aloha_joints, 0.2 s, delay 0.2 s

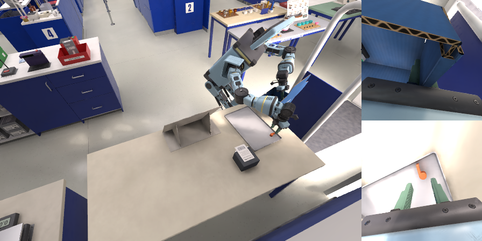R joints 121 62 -74 61 -97 102 -48, 562 -570 78, -2 1 -100, 73 -69 -2, 42. L joints 128 -2 -97 88 -110 75 -105, 532 -125 31, 41 -14 -90, 32 95 0, 9. Torso joints 297. Base. Camera 455 -1521 1065, -40 51 -76, 82 57 -5
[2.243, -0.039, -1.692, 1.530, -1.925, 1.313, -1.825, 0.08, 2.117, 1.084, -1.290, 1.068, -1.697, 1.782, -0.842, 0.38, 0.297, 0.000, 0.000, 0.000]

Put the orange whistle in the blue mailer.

[2.242, -0.037, -1.692, 1.533, -1.930, 1.310, -1.821, 0.06, 2.097, 1.081, -1.293, 1.069, -1.701, 1.755, -0.840, 0.38, 0.297, 0.000, 0.000, 0.000]
